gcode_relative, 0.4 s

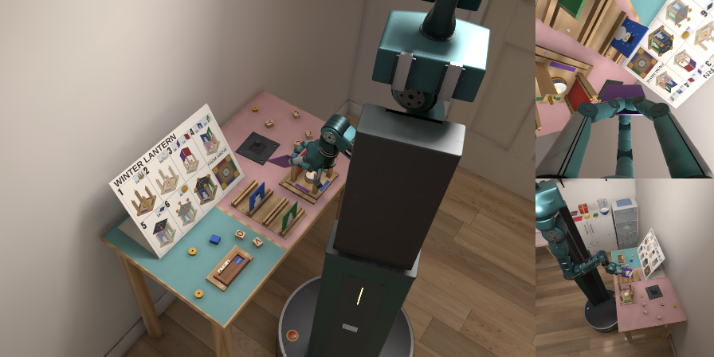R 156 294 207, 18 71 -68, 11 67 73, 0, tips 0 -7 151, 6 3 152, -10 6 152. Base. Camera -913 44 1469, 60 19 -78, 31 -95 1

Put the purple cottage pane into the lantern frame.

G91 G1 X19.4 Y-9.0 Z17.0 A-22.4 B-23.2 C34.9 S4.5
M100 (thumb) 0.0 2.0 -1.0
M100 (index) -1.0 -1.0 -2.0
M100 (middle) 1.0 -1.0 -1.0
